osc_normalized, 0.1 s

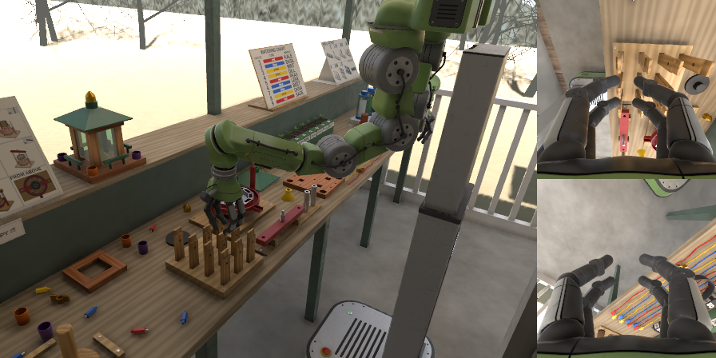R 112 -584 201, 0 0 -100, 72 69 0, 35, tips 18 -26 147, 18 26 147, -18 26 147, -18 -26 147. L 364 491 203, -1 0 -100, 100 0 -1, 18, tips 18 17 146, 18 -17 147, -18 -17 147, -18 17 146. Base. Camera -192 1180 785, 47 -76 -44, -84 -54 5

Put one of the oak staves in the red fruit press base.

[-0.003, -0.003, -0.001, 0.000, 0.000, 0.000, 0.43, 0.000, 0.000, 0.000, 0.000, 0.000, 0.000, 0.000, 0.000, 0.000, 0.000, 0.000, 0.000, -0.002, -0.003, 0.002, 0.000, 0.000, 0.000, 0.71, 0.000, 0.000, 0.000, 0.000, 0.000, 0.000, 0.000, 0.000, 0.000, 0.000, 0.000, 0.000, -0.030, -0.124, -0.004]
